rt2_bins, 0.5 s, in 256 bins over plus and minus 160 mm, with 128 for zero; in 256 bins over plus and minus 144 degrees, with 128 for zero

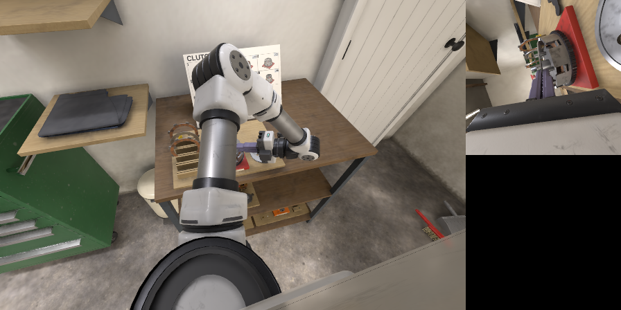R 654 -175 92, 52 81 -27, -14 -23 -96, 1. Camera 243 -22 581, 61 -18 -77, -29 -96 0

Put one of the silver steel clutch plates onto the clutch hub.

0 128 128 125 128 128 128 226
